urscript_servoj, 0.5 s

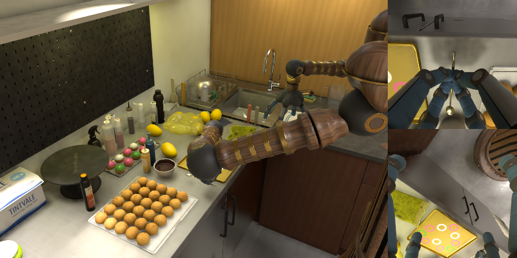R joints 88 69 -103 138 66 -98 -37, 426 -360 230, 0 0 -100, 4 100 0, 195, tips 0 -110 179, 109 0 179, 0 109 179, -109 0 179. L joints 31 67 -109 95 60 -74 30, 638 57 54, 8 0 -100, -74 67 -5, 0, tips 0 8 178, 8 1 179, -1 -10 179, -10 -2 179. Torso joints 519. Base. Camera 70 1095 1035, 45 -73 -51, -85 -52 0
servoj([1.5435, 1.1973, -1.7938, 2.4134, 1.1587, -1.7036, -0.6434]) # right
rq_move(0) # right
set_thumb([0.000, -0.110, 0.179]) # right
set_index([0.109, 0.000, 0.179]) # right
set_middle([0.000, 0.109, 0.179]) # right
set_ring([-0.109, 0.000, 0.179]) # right
servoj([0.5431, 1.1741, -1.8954, 1.6590, 1.0512, -1.2863, 0.5234]) # left
rq_move(255) # left
set_thumb([0.000, 0.008, 0.178]) # left
set_index([0.008, 0.001, 0.179]) # left
set_middle([-0.001, -0.010, 0.179]) # left
set_ring([-0.010, -0.002, 0.179]) # left
set_torso([0.519])
set_base([0.000, 0.000, 0.0000])

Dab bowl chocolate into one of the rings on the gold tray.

servoj([0.5569, 1.2376, -1.8486, 1.7401, 1.1083, -1.3490, 0.5476]) # left
set_thumb([0.000, -0.009, 0.167]) # left
set_index([-0.018, 0.000, 0.160]) # left
set_middle([0.000, 0.017, 0.160]) # left
set_ring([0.019, 0.000, 0.159]) # left
